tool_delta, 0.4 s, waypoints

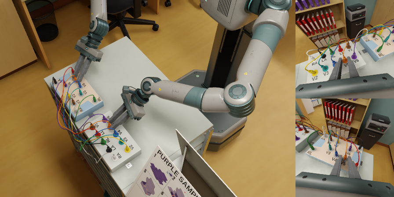R -334 1174 912, -44 71 -55, -78 0 62, 22. L -153 1173 660, -66 71 -26, -37 0 93, 22. Base. Camera 1241, 0 83 56, 100 0 0

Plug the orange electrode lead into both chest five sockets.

R503500468500500500500 L503500467500500500501
